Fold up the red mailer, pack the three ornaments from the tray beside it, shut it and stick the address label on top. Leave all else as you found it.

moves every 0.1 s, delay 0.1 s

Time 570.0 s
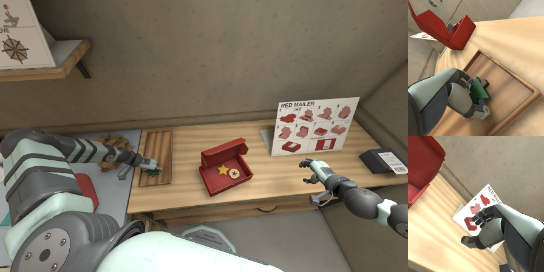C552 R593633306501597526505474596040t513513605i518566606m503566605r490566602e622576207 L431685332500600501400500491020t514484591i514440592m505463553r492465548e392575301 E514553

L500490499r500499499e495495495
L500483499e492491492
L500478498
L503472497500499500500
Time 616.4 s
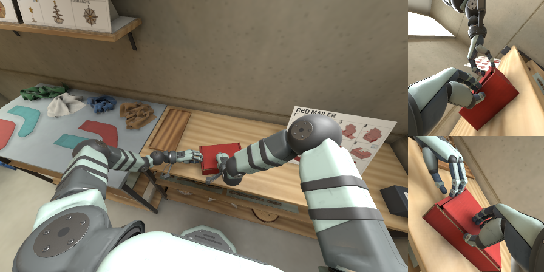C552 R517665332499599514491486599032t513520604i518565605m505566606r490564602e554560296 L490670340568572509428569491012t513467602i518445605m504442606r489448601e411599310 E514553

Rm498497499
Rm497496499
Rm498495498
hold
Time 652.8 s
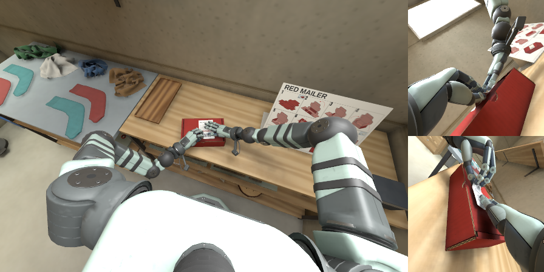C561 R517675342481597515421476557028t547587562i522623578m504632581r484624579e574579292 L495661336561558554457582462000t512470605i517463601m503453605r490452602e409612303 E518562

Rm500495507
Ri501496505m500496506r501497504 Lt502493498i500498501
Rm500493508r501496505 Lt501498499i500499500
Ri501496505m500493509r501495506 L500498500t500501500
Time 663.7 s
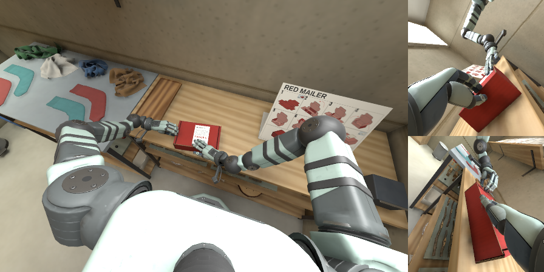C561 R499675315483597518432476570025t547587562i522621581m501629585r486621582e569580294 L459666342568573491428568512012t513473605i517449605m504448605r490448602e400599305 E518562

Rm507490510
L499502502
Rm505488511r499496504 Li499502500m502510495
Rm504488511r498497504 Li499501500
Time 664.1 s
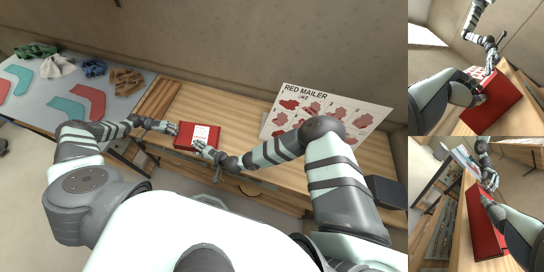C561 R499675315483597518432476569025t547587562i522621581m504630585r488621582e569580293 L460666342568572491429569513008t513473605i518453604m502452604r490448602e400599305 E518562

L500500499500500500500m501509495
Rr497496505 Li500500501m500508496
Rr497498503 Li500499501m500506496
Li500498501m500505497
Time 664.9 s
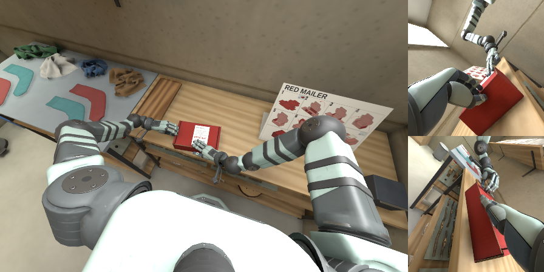C561 R499675314483597518432476569025t547587562i522621581m504629586r486621583e569580293 L460665341569572491429569513009t513473605i517450605m503453603r490448602e400599305 E518562

Lm500500499
R502503496m502489510 Lt500502500i500498500m500498500r500498500
R502493496r498499500 Lt500506500i500494500m500493500r500494500
R503483496r498499499 L500498499499499502500t500509500i500491500m500488501r500491500
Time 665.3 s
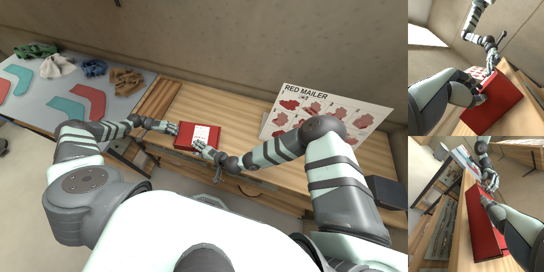C561 R500674314484597517432476569024t547587562i522621581m504627587r484620584e569579293 L460665341569572491429569513011t513474605i518448605m503452603r490447602e400599304 E518562

R506477495m501493507r501499500 L497495498498498504500t500511500i500489500m500485502r500489500
R513475493m500501500r502503496 L492488496t500512500i500489500m500486502r500489500
R525475487m498508494 L488479494t500512500i500489500m500487501r500489500
R536476482m498507493 L482472491t500512500i500489500m500488500r500489500
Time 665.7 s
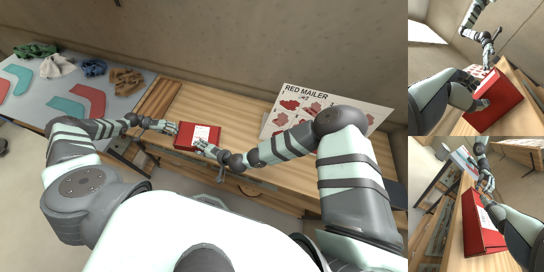C561 R503665311485598515431479569020t547587562i522621581m506620595r485618587e572570292 L458662340566574490426567510038t513486605i518435605m503435605r490434602e398594304 E518562

R542478479m498505495 L473467487t500509500i500491500m500491500r500491500
R544478479m499503497r500503496e543479476 L467466484
R544478479500501500500e543480471 L469469485500501501500
R541479480 L477476488
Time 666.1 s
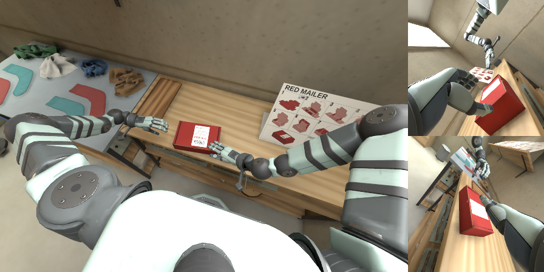C561 R521655303485598515431479569023t547587562i522621581m504626590r486619586e587560285 L446649336566574491426567510059t513496605i518425605m503425605r490424602e389582298 E518562

R535482482m500503496 L489487494500501500500
R526487487500500501500 L497496497
R514494493m500502498 L500500499
Rm500502497
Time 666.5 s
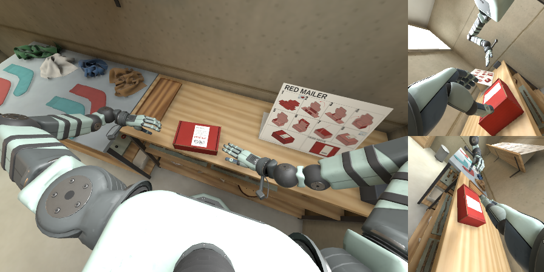C561 R534649297485598516432478570024t547587562i522621581m504627588r486619585e601553272 L441645334566575490426567511060t513497605i518425605m503425605r490424602e385577294 E518562

R500500499
hold
Rm499500500
hold
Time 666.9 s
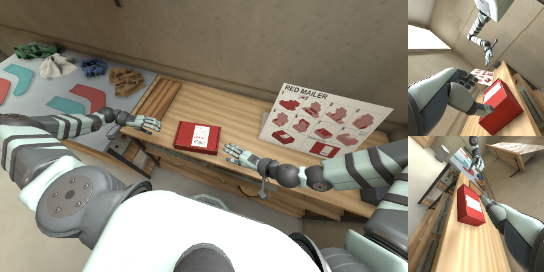C561 R534649297485598515432479570025t547587562i522621581m504629585r486619585e602552271 L441645334566575490426567511060t513497605i518425605m503425605r490424602e385577294 E518562

Rm500500501
hold
hold
Rm500500499
Rm500499500
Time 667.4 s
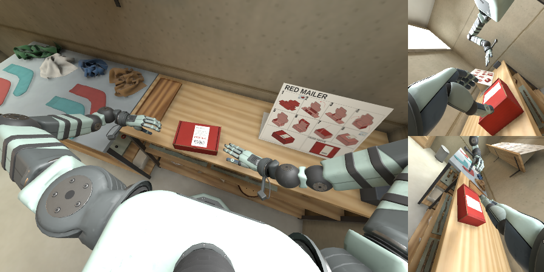C561 R534649297485598515432479570025t547587562i522621581m504629586r486619585e601552271 L441645334566575490426567511060t513497605i518425605m503425605r490424602e385577294 E518562

Rm500500499
hold
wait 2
Rm500500501
hold
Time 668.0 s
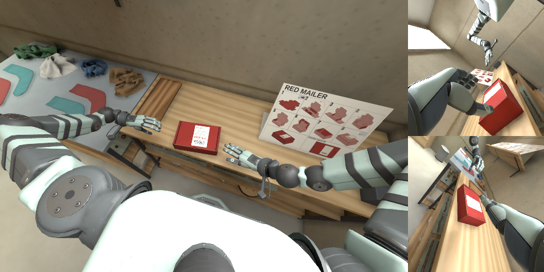C561 R534649297485598515432479570025t547587562i522621581m504629585r486619585e601553271 L441645334566575490426567511060t513497605i518425605m503425605r490424602e385577294 E518562

hold
hold
hold
hold
Rm500500499
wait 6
Rm500500501
hold
hold
hold
hold
Rm500500499
done
